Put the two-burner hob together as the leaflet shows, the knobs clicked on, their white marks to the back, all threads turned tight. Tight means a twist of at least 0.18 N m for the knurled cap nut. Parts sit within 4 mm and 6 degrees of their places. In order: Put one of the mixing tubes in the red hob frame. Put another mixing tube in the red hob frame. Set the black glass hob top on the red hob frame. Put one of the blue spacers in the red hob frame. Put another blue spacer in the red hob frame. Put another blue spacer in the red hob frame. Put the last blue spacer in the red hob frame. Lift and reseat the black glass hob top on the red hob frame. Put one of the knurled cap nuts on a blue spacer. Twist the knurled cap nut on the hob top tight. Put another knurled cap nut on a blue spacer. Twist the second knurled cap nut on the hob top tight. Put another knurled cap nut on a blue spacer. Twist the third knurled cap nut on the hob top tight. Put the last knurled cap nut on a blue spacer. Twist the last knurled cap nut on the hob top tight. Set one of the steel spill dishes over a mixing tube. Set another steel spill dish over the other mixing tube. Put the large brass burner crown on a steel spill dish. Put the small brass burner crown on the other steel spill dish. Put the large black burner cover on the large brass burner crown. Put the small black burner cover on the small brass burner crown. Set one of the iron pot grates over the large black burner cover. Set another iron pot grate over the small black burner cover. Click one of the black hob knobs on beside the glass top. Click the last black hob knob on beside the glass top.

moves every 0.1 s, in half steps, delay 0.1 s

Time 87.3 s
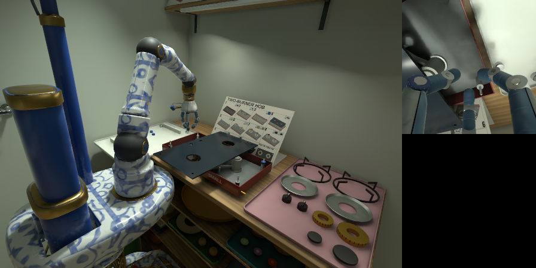C522 R484599517501600500510500599030t500477647i520511646m480512647e455504447

R417498560502490501500
R416498558502490501500
R417498556502490501500
R418498559502490501500
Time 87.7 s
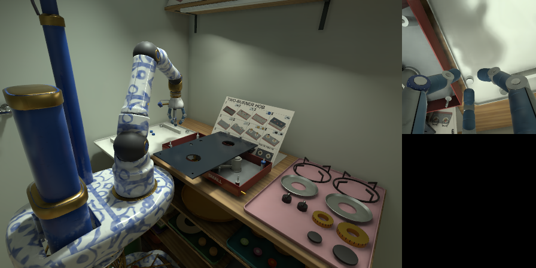C522 R465599530500600500503500600030t500477647i520511646m480512647e450508454

R417498560502490501500
R416498558502490501500
R416498558502490501500
R416502558502490501500
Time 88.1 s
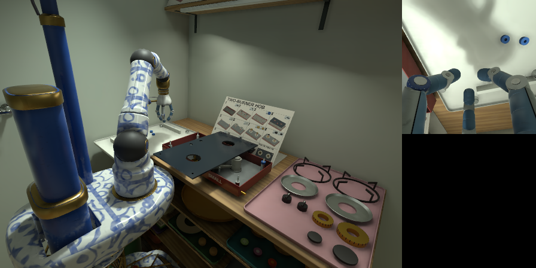C522 R446598543500600500495500600030t500477647i520511646m480512647e444515464

R420514556502490501500
R429530550502490501500
R453558535
R478578516501498498500
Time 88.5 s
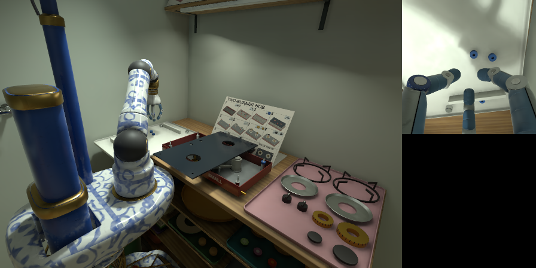C522 R431608554500600500489500599030t500477647i520511646m480512647e438527474

R496568505e488520513
R502546501e493510507
R500524500e499504502
R501506498502500501500e501498498
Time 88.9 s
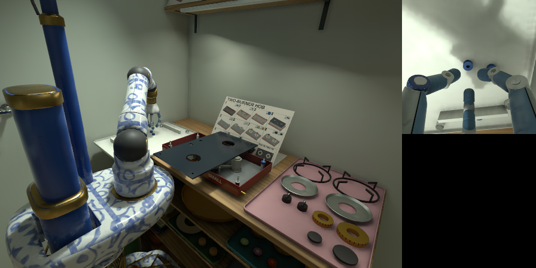C522 R430617554500600500488500599030t500477647i520511646m480512647e436531476

hold
hold
R501518498
R501536496
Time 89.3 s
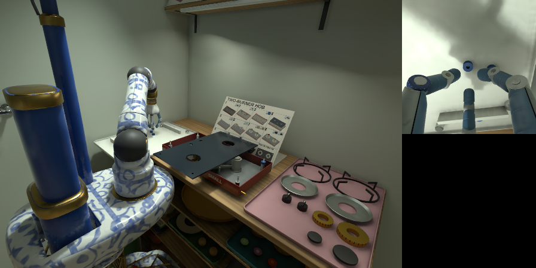C522 R430619554500600500488500599030t500477647i520511646m480512647e436531476

R500540497
R500536497
R500528497
R500518500
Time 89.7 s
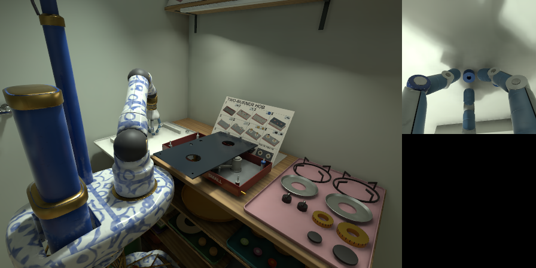C522 R430627553500600500489500599030t500477647i520511646m480512647e436533477

R500508500
hold
R500502500
Rt500503500i498499500m503498500
Rt500508500i493496500m508496500
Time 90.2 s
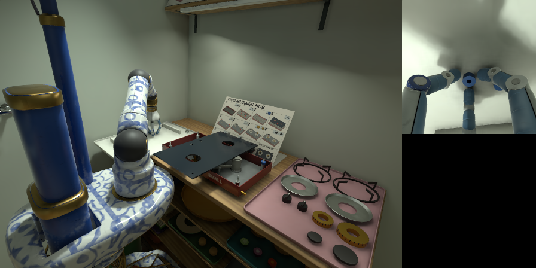C522 R430628553500600500489500599027t500479647i519511646m481511647e436533478

Rt500512500i490494500m511494500
Rt500504500i497498500m503498499
Rt500503498i495497497m505497497
Rt500504497i493496496m507496495
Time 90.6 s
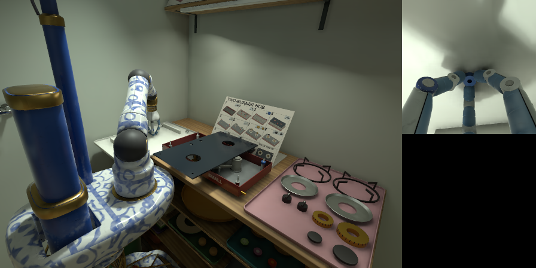C522 R430628554500600500489500599016t500485647i515508647m486508647e436533478

Rt500505497i492496496m508495496
Rm507496497
Rt500505498
hold
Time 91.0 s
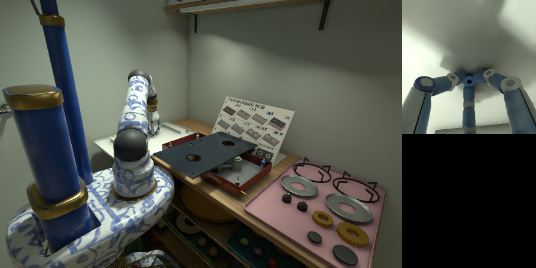C522 R430628553500600500489500599015t500485646i514508646m487508646e436533478

hold
R500476500
R500450500
R501424498
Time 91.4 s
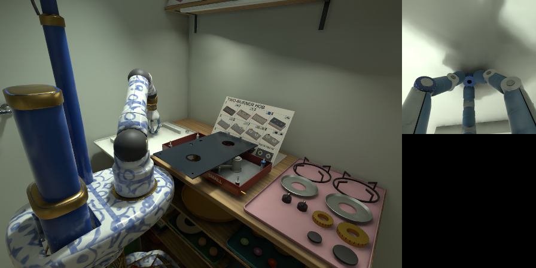C522 R430620553500600501488499599015t500485646i514508646m487508646e436531476

R504410495
R513406485
R525412469
R543438447497502500500
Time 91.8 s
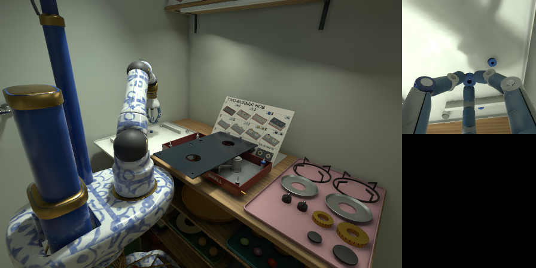C522 R434601549500600501489499599015t500485646i514508646m487508646e438522469

R558466431497504500500
R565486424
R568496421498502499500
R568502421497504500500
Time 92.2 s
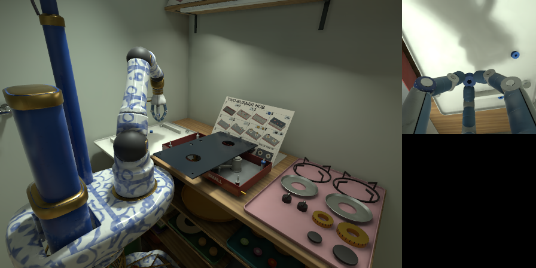C522 R447598534500600501490499600015t500485646i514508646m487507646e444509456

R568502421497504500500
R569500419
R567500418498504499500
R566502419
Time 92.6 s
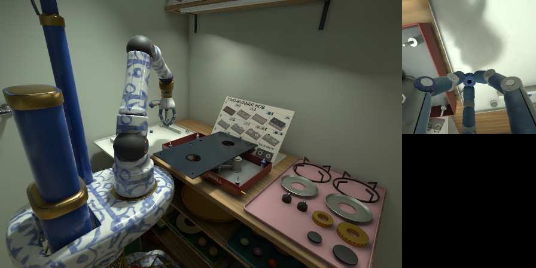C522 R462598516500600501493499600015t500485646i514508646m487507646e449501442

R568502421497502500500
R566500422497504500500
R566500422i494495497
R566500419498502499500
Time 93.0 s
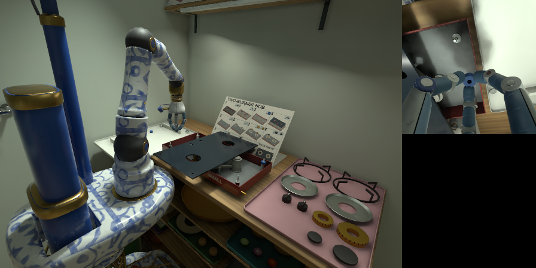C522 R477598499499600501495499600015t500485646i514508646m487507646e452496431

R566500422498504499500
R566500422
R565500421497502500500
R565500421497504500500
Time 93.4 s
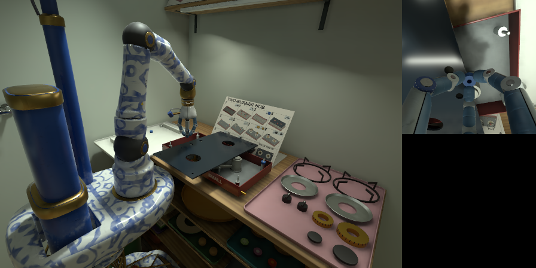C522 R493598479499600501498499600015t500485646i515507646m487507646e453494421

R566500422
R566500422498502499500i492497497
R568502421498504499500
R568500421
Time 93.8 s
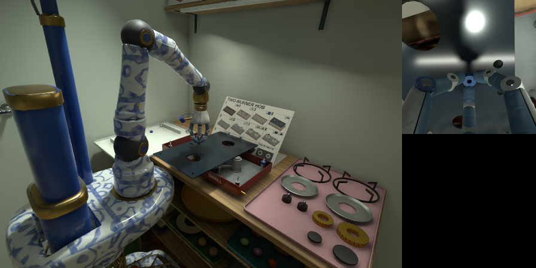C522 R506598464499600501500499600015t500485646i514508646m487507646e454494416

R566500422498502499500
R566500422498504499500
R566500422
R566500422497502498500
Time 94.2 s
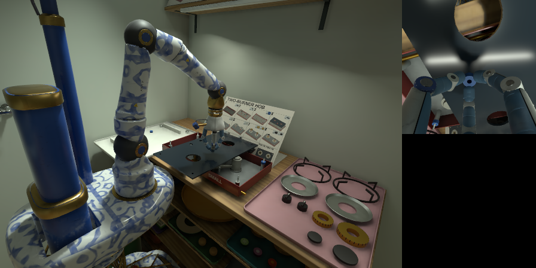C522 R521598446499600501502499600015t500485646i514508646m487507646e458494416

R565498424497504498500
R566500422498504499500e533508516
R566500422e538512520
R563502427498504499500
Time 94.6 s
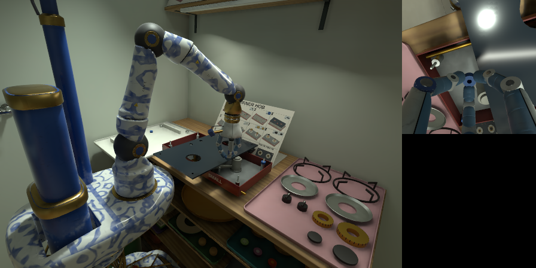C522 R536598429499600500504500600015t500485646i514508646m487507646e466496419

R557506432
R540514452
R522520476
R509514491
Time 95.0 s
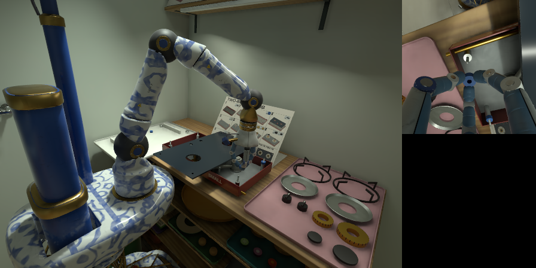C522 R545602418499600500506500600015t500485646i514508646m487507646e474499421

hold
hold
hold
R487510498t500507497i491494495m508496496
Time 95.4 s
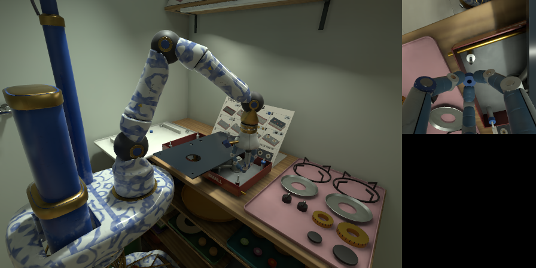C522 R546602417500600500506500600015t500485646i514508646m487507646e474499421

R476520495502500501500t500509496i488493493m511494495
R482522494i487492493
R492518497502500501500t500509496m511494494
hold
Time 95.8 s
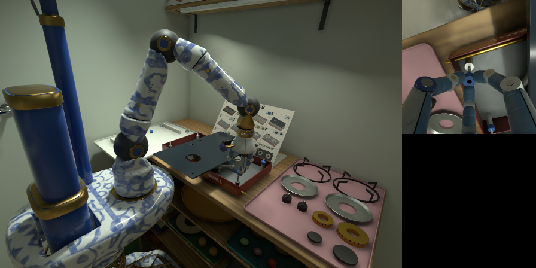C522 R542607417499600501506499600014t500485646i514507646m488507646e474499420

R498502499
hold
R500500500
hold
R500502500
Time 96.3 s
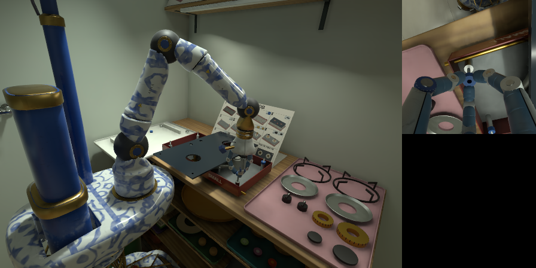C522 R542607416499600501506499600014t500485646i514507646m488507646e474499420

R501506498
R501508498
R500508500
R500508500
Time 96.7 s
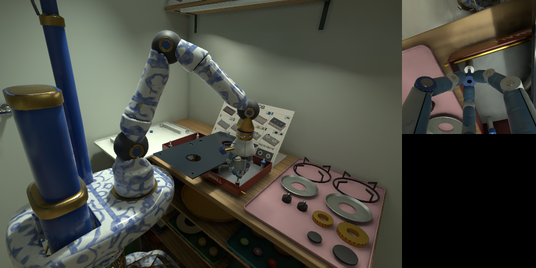C522 R542609416499600501506499600014t500485646i514507646m488507646e475500421

R500508500
R500510500
R500510500
R500510500
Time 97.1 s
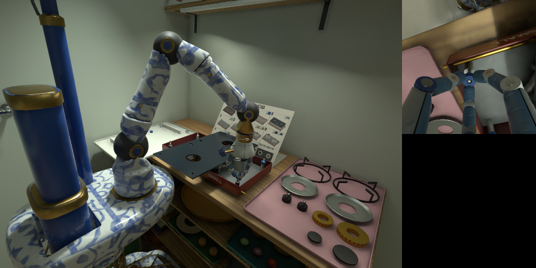C522 R542611416499600501506499600014t500485646i514507646m488507646e476500421

R500510500
R500510500
R500510500
R500510500i486494493m510494495
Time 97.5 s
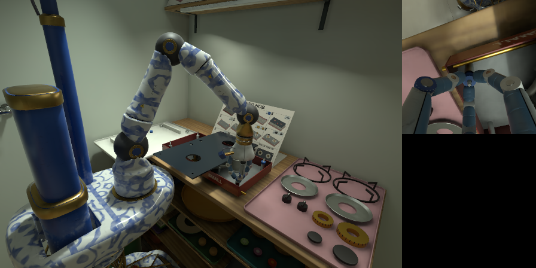C522 R542613416499600501506499600014t500485646i514507646m488507646e478501422

R500508500
R500504500
hold
hold
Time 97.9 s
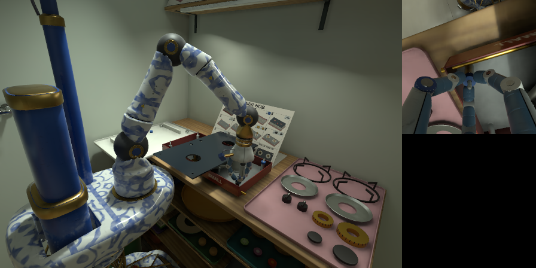C522 R542614416499600501506499600014t500486646i514508646m487507647e478501422

Rt500505498i493496497m506497497
Rt500499500i500499500m501500500
Ri501500500m499500500
Rt500498500i501501500m499501500
Rt500498500i501501500m498501500
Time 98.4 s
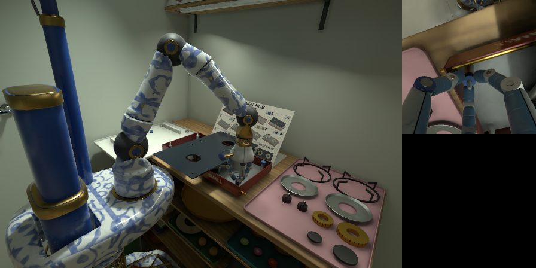C522 R542614416499600501506499600018t500483646i516508647m486508647e478501422

Rt500498500i502502500m498501500
Rt500496500i504503500m495503500
Ri503502500
Rt500497500
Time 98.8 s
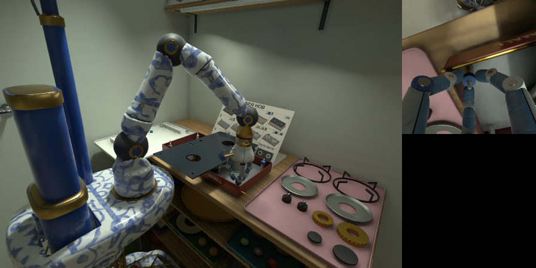C522 R542614416499600501506499600024t500480646i518510647m483510647e478501422

Rm499501500
hold
hold
R500476500
R498448503t500499500i501500500m499500500
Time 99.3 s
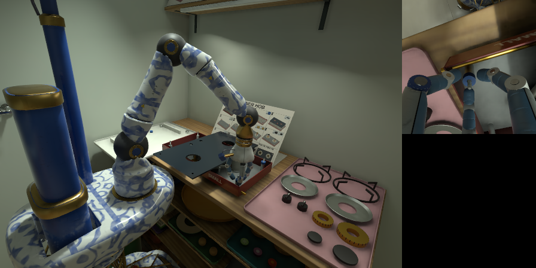C522 R542612416499600501506499600028t500478646i519511647m481511647e477500422

R487430515500498500500
R474428533500496500500
R456450557500488500500
R443478575500480503500
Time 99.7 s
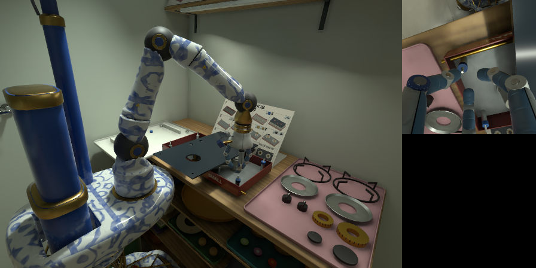C522 R538599422500600501503499600029t500477646i520511647m480511647e465496417

R437494583502478501500
R436500585502478501500
R435502586502478501500
R435504586502480501500
